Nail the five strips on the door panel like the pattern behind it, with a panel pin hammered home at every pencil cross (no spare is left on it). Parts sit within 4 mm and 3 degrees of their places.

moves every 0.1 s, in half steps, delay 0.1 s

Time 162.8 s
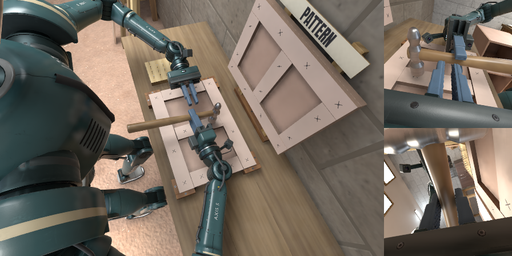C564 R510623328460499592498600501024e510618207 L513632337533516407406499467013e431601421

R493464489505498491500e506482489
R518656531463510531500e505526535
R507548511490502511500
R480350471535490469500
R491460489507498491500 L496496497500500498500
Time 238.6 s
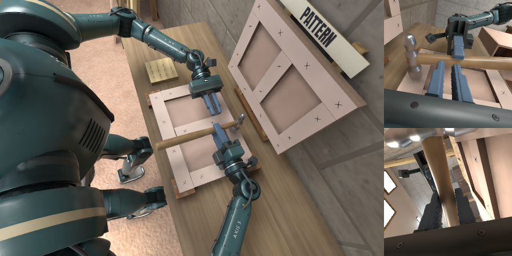C564 R531631317465505594490599491024e510614203 L533633328533517407406499466013e448611411

R492458487505498491500
R516652531464508527500
R507548511492502511500e505508511
R482348469539492469500
R492458487507498491500
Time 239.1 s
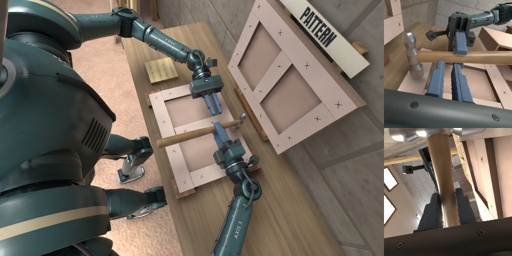C564 R530619314464499593497600500024e510611199 L532632327533517407406499467013e448611411

R514648528464508527500
R507548511492502511500
R482348469539492469500
R491458489505498491500
R516648531464508525500
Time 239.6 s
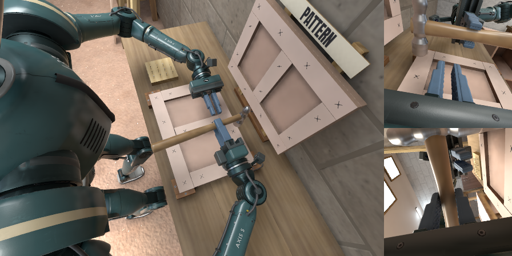C564 R529620314464502593498600498023e510612199 L531631327533517407406500467013e448611411

R507550511491500509500e504508513
R482346469538490471500e493468463
R492454487511498491500
R516654532462510527500
R512592528471508520500
